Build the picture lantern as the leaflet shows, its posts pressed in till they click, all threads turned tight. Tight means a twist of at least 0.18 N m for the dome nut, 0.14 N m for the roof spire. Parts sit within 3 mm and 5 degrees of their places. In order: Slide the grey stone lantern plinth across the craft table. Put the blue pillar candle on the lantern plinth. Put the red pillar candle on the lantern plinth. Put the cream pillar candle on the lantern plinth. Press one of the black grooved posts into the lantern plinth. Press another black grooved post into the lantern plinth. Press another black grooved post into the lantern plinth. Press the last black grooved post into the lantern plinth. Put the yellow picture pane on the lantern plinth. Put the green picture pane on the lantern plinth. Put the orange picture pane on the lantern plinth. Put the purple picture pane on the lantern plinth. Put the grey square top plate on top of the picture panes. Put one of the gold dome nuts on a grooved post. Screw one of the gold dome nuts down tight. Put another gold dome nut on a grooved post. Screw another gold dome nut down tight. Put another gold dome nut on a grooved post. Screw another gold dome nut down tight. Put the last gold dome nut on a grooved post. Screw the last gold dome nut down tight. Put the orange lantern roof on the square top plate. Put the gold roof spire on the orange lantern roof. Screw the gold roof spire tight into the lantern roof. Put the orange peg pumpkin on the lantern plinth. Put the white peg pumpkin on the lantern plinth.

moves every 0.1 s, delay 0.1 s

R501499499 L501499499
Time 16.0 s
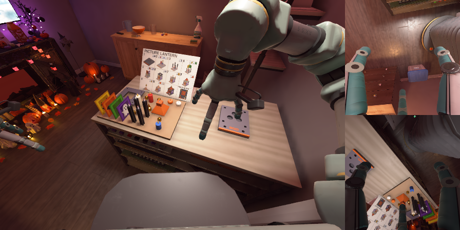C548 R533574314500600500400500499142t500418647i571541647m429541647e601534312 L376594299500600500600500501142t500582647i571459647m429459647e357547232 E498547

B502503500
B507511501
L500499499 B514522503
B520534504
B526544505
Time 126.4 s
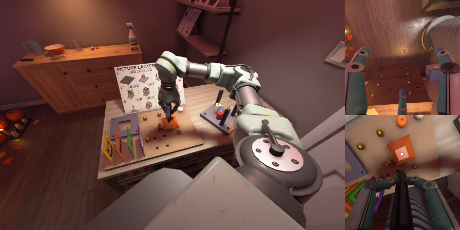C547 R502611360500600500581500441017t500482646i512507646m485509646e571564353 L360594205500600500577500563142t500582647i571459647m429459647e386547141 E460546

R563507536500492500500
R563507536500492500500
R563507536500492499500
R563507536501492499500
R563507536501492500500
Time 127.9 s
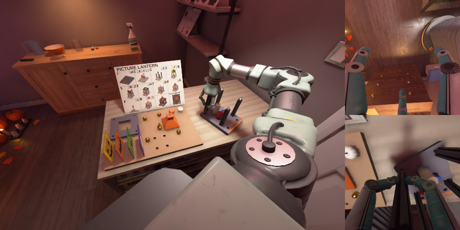C547 R558627392500600500594500465017t500482646i512507646m486509646e600560336 L360594205500600500577500563142t500582647i571459647m429459647e386547141 E460546

hold
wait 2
R499498499
R499498498
hold
hold
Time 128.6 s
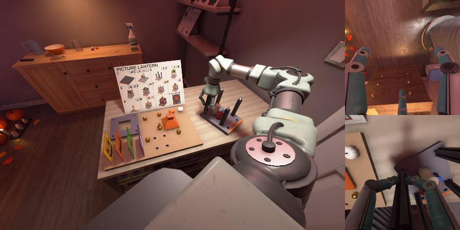C547 R558627392500600500594500465017t500482646i513507646m486509646e600560336 L360594205500600500577500563142t500582647i571459647m429459647e386547141 E460546

hold
R501505499
R501510499500501499500
R501511499
hold
hold
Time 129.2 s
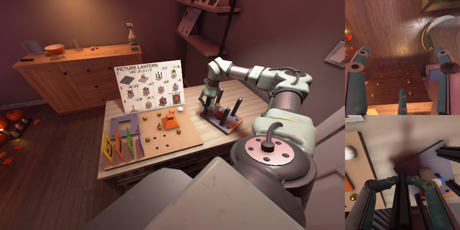C547 R558630392501600500593500464017t500482646i513507646m486509646e600560337 L360594205500600500577500563142t500582647i571459647m429459647e386547141 E460546

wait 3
R500499499
R500500499
R500502499
R500504499
R501506499
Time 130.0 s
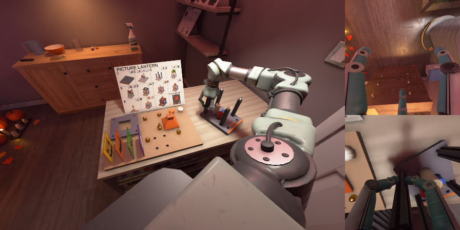C547 R558630392501600500593499464017t500482646i513507646m486509646e600561337 L360594205500600500577500563142t500582647i571459647m429459647e386547141 E460546

R501506499t501511495i489495494m514489491
R500507499
R500506499
R500506499
R500504499
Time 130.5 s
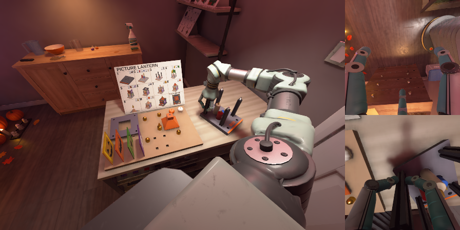C547 R558633392501600500593499464017t500482646i512507646m485509646e600561337 L360594205500600500577500563142t500582647i571459647m429459647e386547141 E460546

R500499499t501512495i487494493m516488490
Rt501514493i485493491m518487488
Rt501514493
Rt501514493
Rt501513493
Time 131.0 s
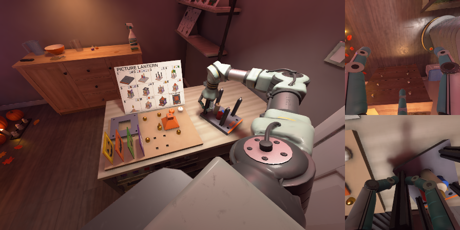C547 R558633392501600500593499464017t500482646i512507646m486509646e599561337 L360594205500600500577500563142t500582647i571459647m429459647e386547141 E460546

hold
R501499499t501513494i486493492m517487489
R501500499t501510496i490495495m514488491
R501503499t501510496
R500505499t501510495
R500507499t501512494i487494493m516488489
R500510499t501514493i485493491m518487488
R501512500t501515492i484491490m519485486
R501514500t501515493
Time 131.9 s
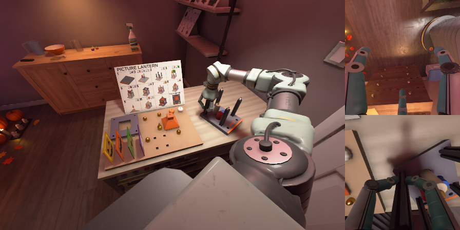C547 R558634393501600501593500464017t500482646i512507646m486509646e600562338 L360595205500600500577500563142t500582647i571459647m429459647e386548142 E460546

R501516499i483490489m519488489
R501500501500500500500
R501500500
hold
hold
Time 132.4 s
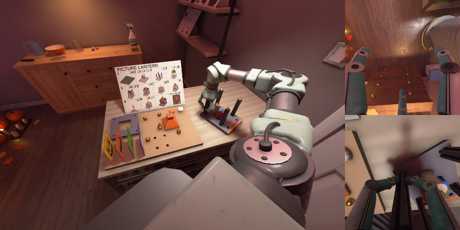C547 R558634393501600500593500463016t500483646i512507646m486510646e599562338 L359595206501600500577500563142t500582647i571459647m429459647e386548142 E460546

hold
hold
R501499499
hold
hold
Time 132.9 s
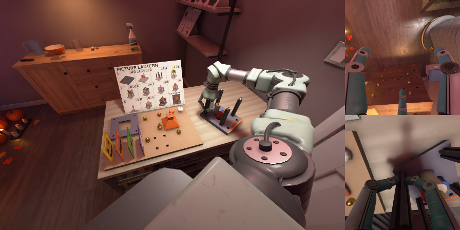C547 R558634393500600500593500464016t500483646i512507646m486510646e600562337 L360594205500600500577500563142t500582647i571459647m429459647e386548141 E460546

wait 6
R500500499500499500500t500510495i489493493m513492492
R500501499t500502499i497498499m503498499
Rt500499500i501501500m499500500
R500499499t500498500i502501500m498501500
R500489499t500497500i503502500m497502500
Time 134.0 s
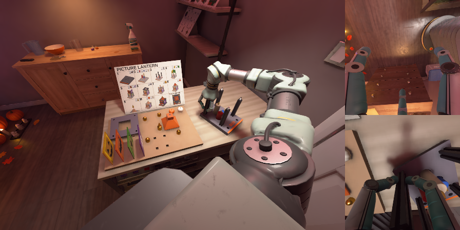C547 R558634392500600500593500464020t500481646i513508646m484510647e600562337 L360594205500600500577500563142t500582647i571459647m429459647e386547141 E460546

R500474499t500495500i506503500m496503500
R501454499500500500500t500493500i507504500m494503500
R500438498t500501500i501500500m500499500
R497430497500502500500t500506499i493496498m507495498
R491430493500505500500t500503500i498499500m502497500
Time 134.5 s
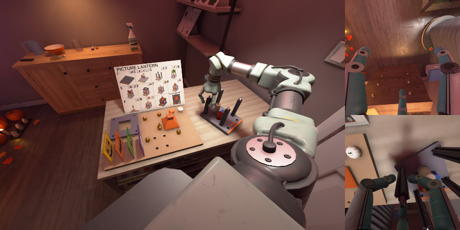C547 R558621392501600500593500464030t500476646i519511646m480512647e600559336 L360594205500600500577500563142t500582647i571459647m429459647e386547141 E460546

R475443485499510500500t500502499i498499499m502498499
R458459476499515500500t500507497i492495496m509494496
R445477469499519500500t500502499i498499499m503498499
R438489465500521499500t500507498i492495497m509495496
R436497464500521500500t500510496i488493494m512493493
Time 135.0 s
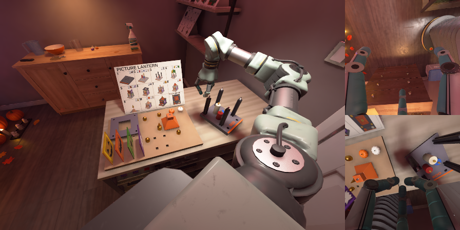C547 R545602386500600500586500450013t500483644i511507643m489507644e597557339 L360594205500600500577500563142t500582647i571459647m429459647e386547141 E460546

R435501463500521500500t500498501i502501501m498501501
R435503463500521500500t500494503i509505504m491505504
R435504463500522500500m490507505
R435504463500522500500
R434504463500522501500
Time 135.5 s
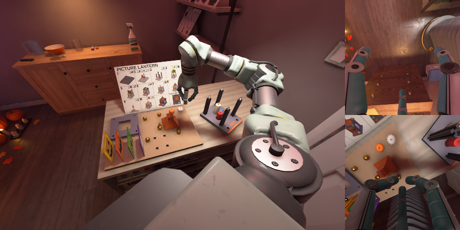C547 R519603372501600500569499427019t500482646i515509646m485509646e585561347 L360594205500600500577500563142t500582647i571459647m429459647e386547141 E460546

R434504462500521501500e443509520
R435504462500521501500e440504518
R435503463500521501500e439501515
R436503463500522501500e436501512
R435503463500522501500e433502509 Le499501501
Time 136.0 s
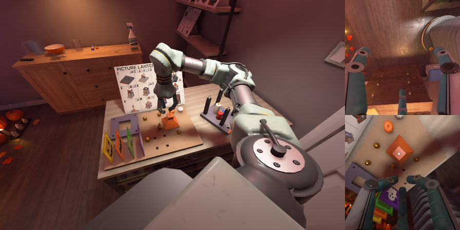C547 R494605358501600500546500411022t500481646i516509646m484510646e564564355 L360595205500600500578500563142t500582647i571459647m429459647e386548141 E460546

R435504463500522500500e431500506
R435504463500521500500
R435503464500521500500e430501498
R436503464500521501500e430502493
R436503464500522501500e429503488
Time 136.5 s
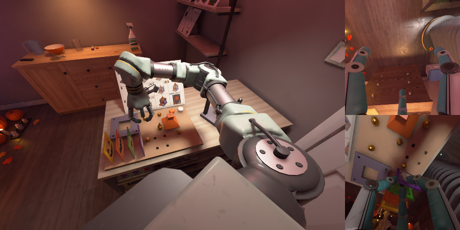C547 R468607345501600500519500402022t500481646i517509646m484510646e537564358 L360594205500600500577500563142t500582647i571459647m429459647e387547141 E460546

R436504463500522501500e430501484
R436504463500522501500e431501480
R436506463500521501500e432499476
R439508465500520501500e438500474
R450512471500517501500
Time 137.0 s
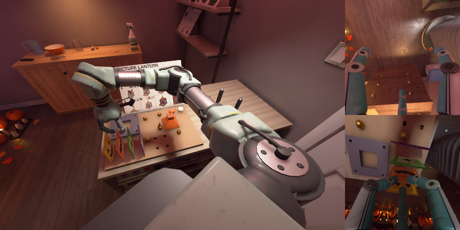C547 R442609331501600500490500401022t500481646i517509646m484510646e511564353 L360594205500600500577500563142t500582647i571459647m429459647e387547141 E460546

R464514479500513501500
R480512488500508501500
hold
R498502498
hold
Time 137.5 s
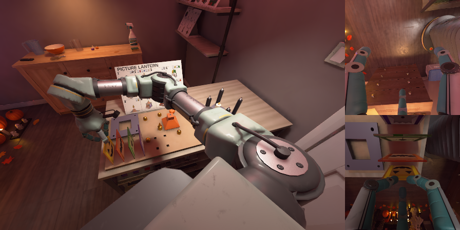C547 R430614325500600500475500403022t500481646i517509646m484510646e497566346 L360594205500600500577500563142t500582647i571459647m429459647e387547141 E460546

hold
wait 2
R502499500
R503499501
hold
hold
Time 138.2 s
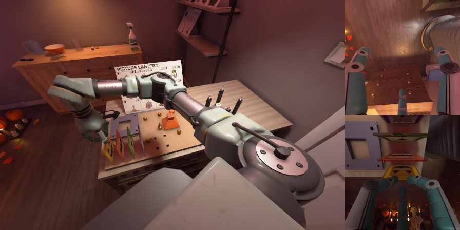C547 R430614325500600500475500403022t500481646i517509646m484510646e497567346 L360594205500600500577500563142t500582647i571459647m429459647e387547141 E460546

hold
hold
R502509500
R502519500t500504500i497499500m503498500
R502525500i497498500
R501523500t500504500i497498500m503498500
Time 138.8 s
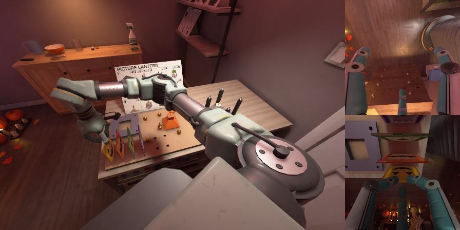C547 R430617325500600500475500403020t500483646i516509646m485509646e497568346 L360594205500600500577500563142t500582647i571459647m429459647e387547141 E460546

R501515500t500504500i497498500m504498500e500505499
Rt500504500i497498500m503498500e499498500
Rt500504500i496498500m504498500
Rt500504500i496498500m504498500
Rt500505500i496498500m504498500
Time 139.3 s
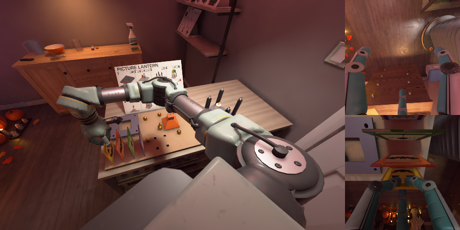C547 R430622325500600500475500403009t500489647i511506646m489507647e498571346 L360594205500600500578500563142t500582647i571459647m429459647e387547141 E460546

Rt500505500i496498500m499500500
Rt500506500i496498500
Rt500502499i498499499m504497498
Rt500505496i494496496m511494495
Rt500509494i489493492m516491492
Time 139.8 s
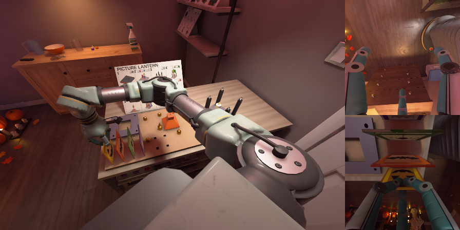C547 R430622325500600500475500403004t500492647i508505647m489507647e498570346 L360594205500600500577500563142t500582647i571459647m429459647e387547141 E460546

Rt500510494i488493492m516491491
hold
R501497499
R501486499
R501472499
R501453500501499500500
R502438500500497500500
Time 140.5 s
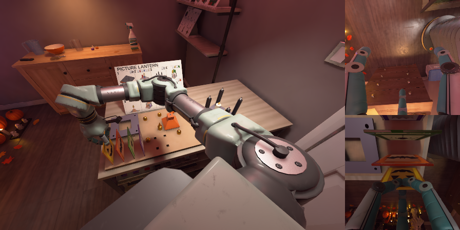C547 R430620325500600500475500403001t500493646i506503645m490506647e497569346 L360594205501600500577500563142t500582647i571459647m429459647e387547141 E460546

R502429500500496500500
R504426501500495500500
R515431505500495500500
R529441511500495500500
R547458518500495500500
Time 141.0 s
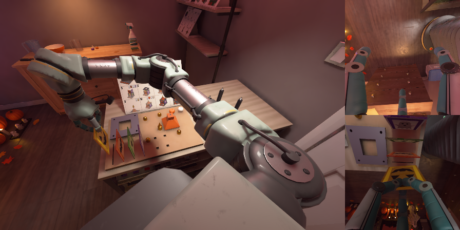C547 R431595325500600500480500402001t500493646i507503645m491506647e497550347 L360594205500600500577500563142t500582647i571459647m429459647e387547141 E460546

R559473524500495500500
R567485527500495500500e562496524
R570490529500495500500
R570492528500495500500
R570493528500495499500
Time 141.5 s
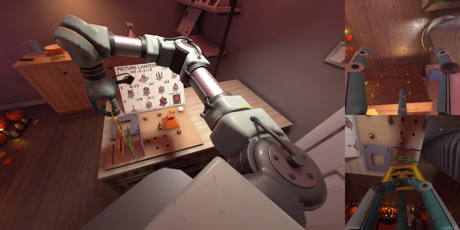C547 R452584334499600500487500401001t500493646i507503645m491506647e517543354 L360594205500600500578500563142t500582647i571459647m429459647e387547141 E460546

R570492528500495499500
R571493528500495499500
R571492529500495500500
R571492528499495500500
R570492528499495500500
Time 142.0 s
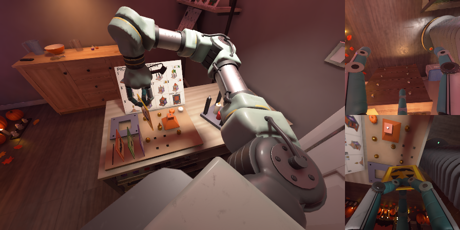C547 R478581344499600501493501400001t500493646i507503645m491506647e545542357 L360594205501600500577500563142t500582647i571459647m429459647e387547141 E460546

R570492528500495499500
R570493528500495499500
R570493529500495499500
R570493529500495500500
R570492528500495500500
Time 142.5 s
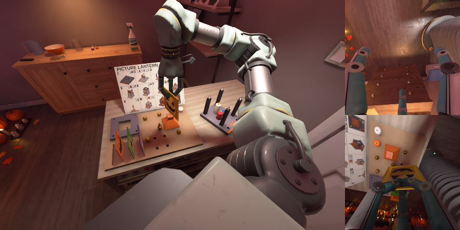C547 R505579355500600500500500400001t500493646i507502645m491506647e572541352 L360594205500600500577500563142t500582647i571459647m429459647e386547141 E460546

R570492528500495500500m514490491
R570492528500495499500
R569493528500495499500
R569493528501495499500
R569493528501495500500
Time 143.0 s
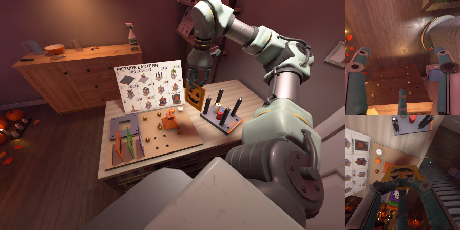C547 R532576366500600499507500400001t500493646i507502645m491506647e593543342 L360594205500600500577500563142t500582647i571459647m429459647e386547141 E460546

R570493528501495500500
R569493527500495500500
R567495526500495499500
R554502521500495499500
R540508516
